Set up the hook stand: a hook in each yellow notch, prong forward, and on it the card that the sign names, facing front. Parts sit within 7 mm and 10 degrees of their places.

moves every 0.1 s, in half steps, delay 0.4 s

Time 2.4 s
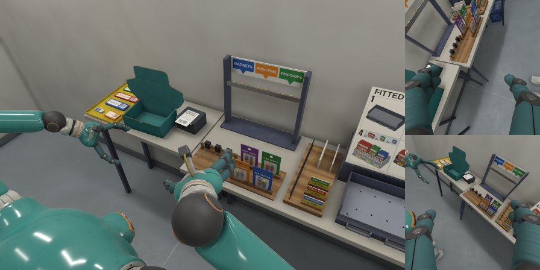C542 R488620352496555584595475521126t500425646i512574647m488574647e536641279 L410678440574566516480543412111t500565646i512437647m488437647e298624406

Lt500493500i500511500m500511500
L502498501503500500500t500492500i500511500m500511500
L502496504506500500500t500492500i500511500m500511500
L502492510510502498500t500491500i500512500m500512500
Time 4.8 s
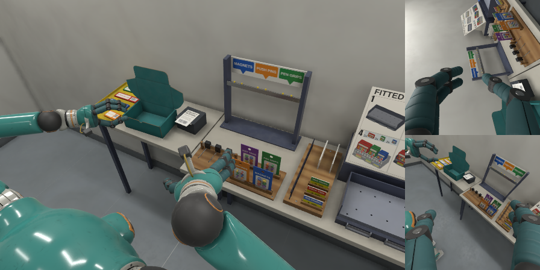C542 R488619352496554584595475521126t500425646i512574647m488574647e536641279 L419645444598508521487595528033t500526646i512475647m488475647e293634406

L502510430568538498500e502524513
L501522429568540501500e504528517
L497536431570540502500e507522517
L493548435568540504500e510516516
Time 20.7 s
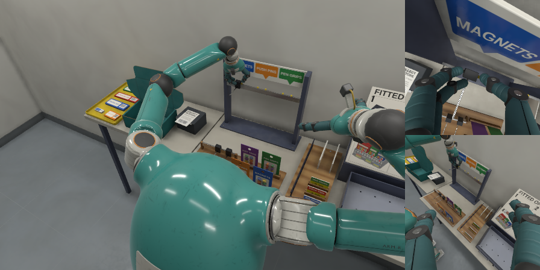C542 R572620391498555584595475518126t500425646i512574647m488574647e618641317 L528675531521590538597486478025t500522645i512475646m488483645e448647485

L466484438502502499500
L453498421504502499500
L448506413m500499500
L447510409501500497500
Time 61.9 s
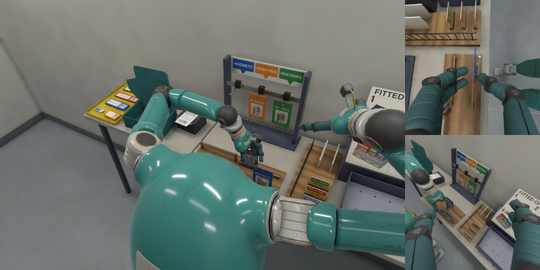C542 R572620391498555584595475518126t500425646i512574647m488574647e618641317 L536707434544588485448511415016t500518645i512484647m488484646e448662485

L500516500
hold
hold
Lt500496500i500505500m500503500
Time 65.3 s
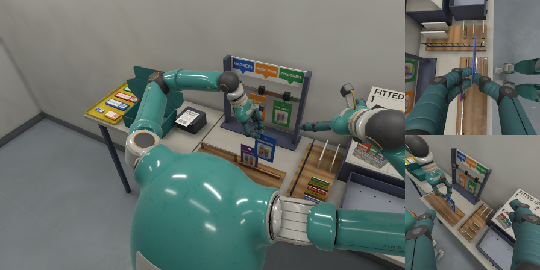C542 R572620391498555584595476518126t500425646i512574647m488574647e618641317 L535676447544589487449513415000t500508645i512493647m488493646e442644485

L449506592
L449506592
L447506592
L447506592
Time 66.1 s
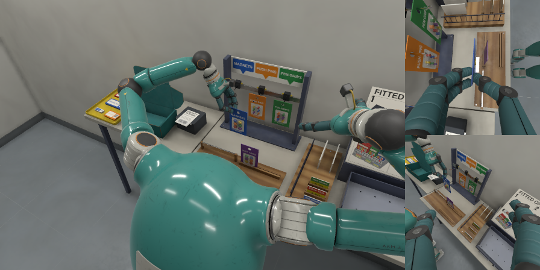C542 R572619391498555584595475518126t500425646i512574647m488574647e618641317 L514677485545588487449513415000t500508645i512493647m488493646e417648482

L512506562
L519506546
L515504524
hold
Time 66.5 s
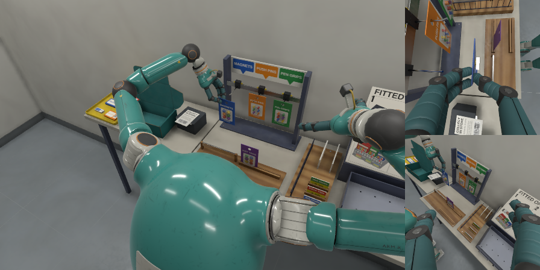C542 R572619391498555584595475518126t500425646i512574647m488574647e618641317 L505679506545588487449514415000t500508645i512493647m488493646e415650481

L500500500
hold
L501500502
L503500507501498497500
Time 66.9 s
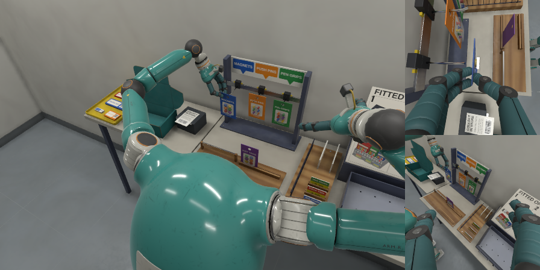C542 R572620391498555584595475518126t500425646i512574647m488574647e618641317 L508680514545588487449514415000t500508645i512493647m488493646e421651483

L503500514500496496500
L505502519499496496500
L510504522499498496500
L515504522
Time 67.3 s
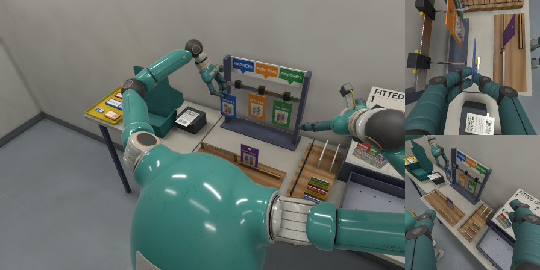C542 R572620391498555584595475518126t500425646i512574647m488574647e618641317 L508680514545588488449514415000t500508645i512493647m488493646e421651483

L515504524
L516504526
L517504528i500508496
L516504526
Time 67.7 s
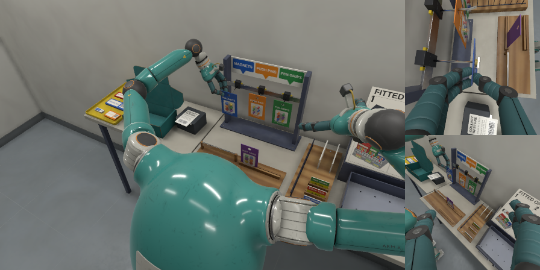C542 R572619391498555584595475518126t500425646i512574647m488574647e618641317 L509680518548587488451515414000t500508645i512493647m488493646e423651483

L512504521
L507502512
hold
L500502500
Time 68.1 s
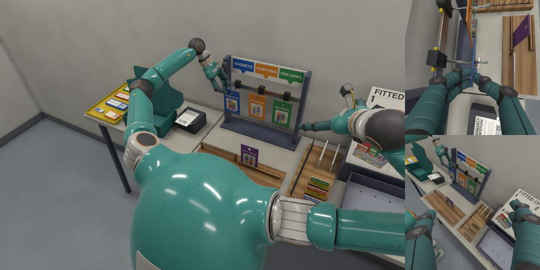C542 R572620391498555584595475518126t500425646i512574647m488574647e618641317 L513682524548587488451515414000t500508645i512493646m488493646e431652485

hold
Lt500493497i500506498m500505498
Lt500498499i500502499m500502499
Lt500501500i500499500m500499500
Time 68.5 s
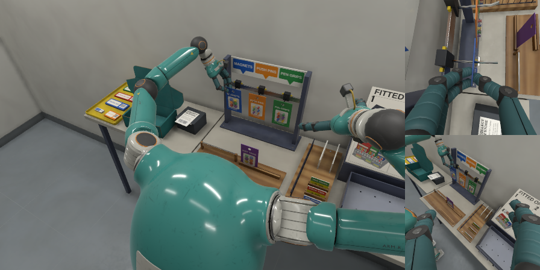C542 R572620391498555584595475518126t500425646i512574647m488574647e618641317 L514682526548587488451515414000t500508645i512493646m488493646e433652485

Lt500502500i500498500m500498500
Lt500503500i500497500m500497500
Lt500504500i500496500m500496500
Lt500507500i500493500m500494500
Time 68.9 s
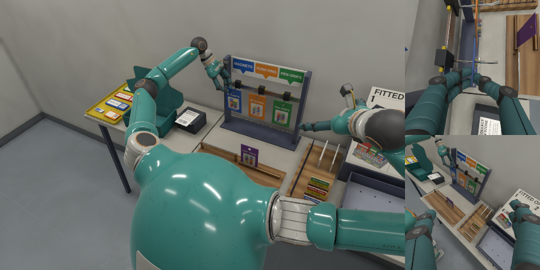C542 R572620391498555584595475518126t500425646i512574647m488574647e618641317 L514682526548587488451515414000t500508645i512493647m488493646e432652485

Lm500494500
hold
hold
L500496500
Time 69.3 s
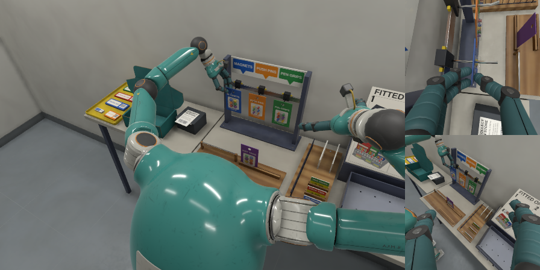C542 R572620391498555584595475518126t500425646i512574647m488574647e618641317 L514682526548587488451515414006t500512645i512489647m488489646e432652485

L500480500
L499462498t500504500i500496500m500495500
L497452493t500513500i500487500m500487500
L492452484t500521500i500479500m500479500e490470495
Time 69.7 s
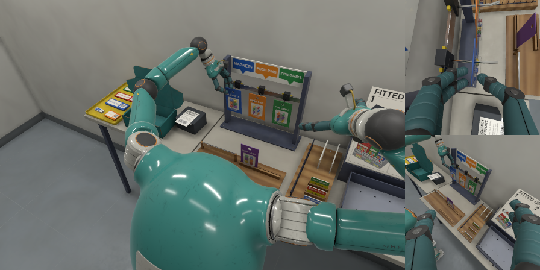C542 R572620391498555584595475518126t500425646i512574647m488574647e618641317 L514682526548587488451515414015t500517645i512484647m488484646e432652485

L477460462t500518500i500482500m500482500
L462470439
L452482424m500495500
L450482418
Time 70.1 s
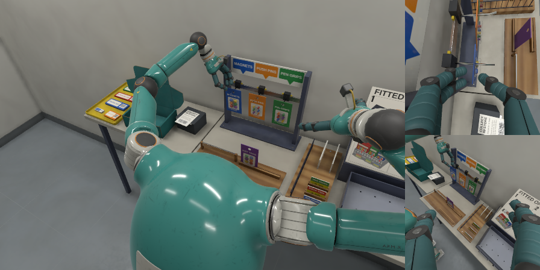C542 R572619391498555584595475518126t500425646i512574647m488574647e618641317 L514674525548587488451515414030t500524645i512477647m488477646e432647485

L450484418
L455486425
L464488439
L473492457
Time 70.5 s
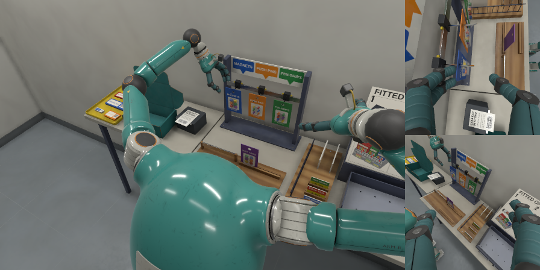C542 R572620391498555584595475518126t500425646i512574647m488574647e618641317 L506668512548587489452516414059t500539645i512463647m488463646e416645481

L487496477
hold
L500500500
hold
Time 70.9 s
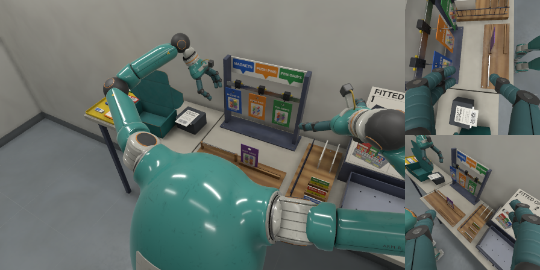C542 R572619391498555584595475518126t500425646i512574647m488574647e618641317 L497665497548587489452516414059t500539645i512463647m488462646e404642476

hold
hold
hold
hold
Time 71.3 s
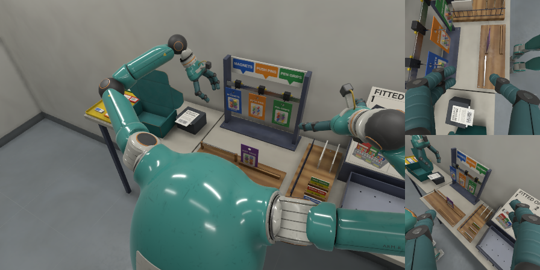C542 R572620391498555584595475518126t500425646i512574647m488574647e618641317 L496665495548587488451516414059t500539645i512463647m488462646e404642475

hold
hold
hold
hold
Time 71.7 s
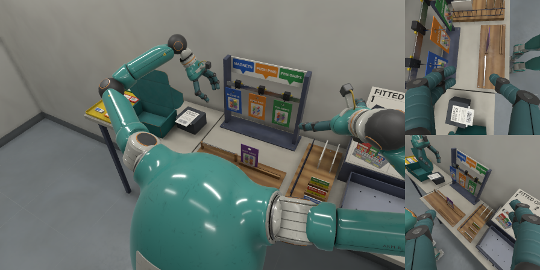C542 R572620391498555584595475518126t500425646i512574647m488574647e618641317 L496665495548587488451516414059t500539645i512463647m488462646e404642475

hold
hold
hold
hold
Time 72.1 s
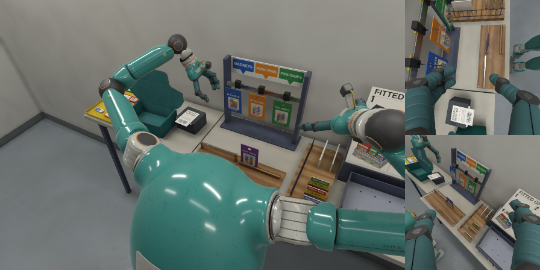C542 R572620391498555584595475518126t500425646i512574647m488574647e618641317 L496665495548587488451516414059t500539645i512463647m488462646e404642475

done
